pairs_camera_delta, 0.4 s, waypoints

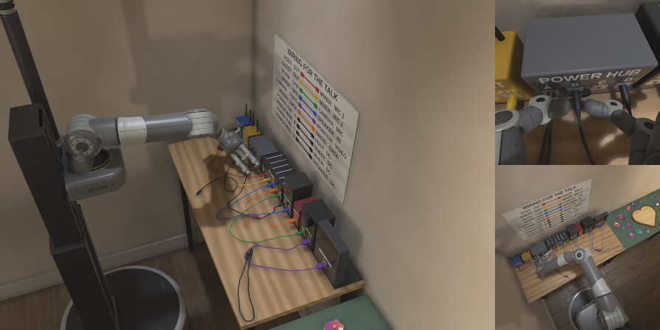R 7 -55 2158, 69 43 58, 22 64 -74, 18, tips 0 -22 157, 30 124 158, 0 19 160, -30 124 157. Base. Camera 1382, -1 -77 -64

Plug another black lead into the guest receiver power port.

position x=-15 y=+4 z=-5 rotation rx=+0.5 ry=-2.5 rz=-4.6 grip=-1 thumb thumb_x=+0 thumb_y=+0 thumb_z=+1 index index_x=+0 index_y=+2 index_z=-1 middle middle_x=+0 middle_y=-1 middle_z=+0 ring ring_x=+0 ring_y=+0 ring_z=+0 | base forward=+0 left=+0 turn_left=+0.0
